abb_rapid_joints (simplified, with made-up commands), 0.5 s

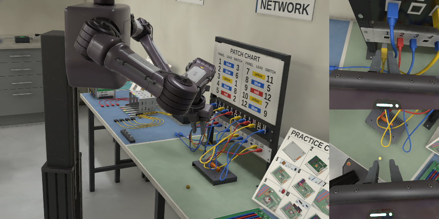R joints 65 28 -81 108 -70 -25 92, 412 36 264, 14 34 -93, 93 -38 0, 23. L joints 45 81 -97 105 5 -43 109, 459 461 164, 63 33 -70, 47 -88 0, 13. Torso joints 926. Base. Camera 336 -1365 805, -4 95 -31, 100 6 4
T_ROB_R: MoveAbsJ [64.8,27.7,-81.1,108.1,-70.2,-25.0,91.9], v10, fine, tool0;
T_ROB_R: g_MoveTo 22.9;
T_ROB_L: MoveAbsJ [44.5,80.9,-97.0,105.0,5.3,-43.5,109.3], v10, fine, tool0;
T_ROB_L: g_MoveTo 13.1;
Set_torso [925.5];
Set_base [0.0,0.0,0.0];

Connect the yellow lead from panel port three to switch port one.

T_ROB_L: MoveAbsJ [45.1,79.2,-95.8,102.3,3.0,-42.4,110.3], v30, fine, tool0;
T_ROB_L: g_MoveTo 0.0;
Set_base [0.1,0.0,0.0];
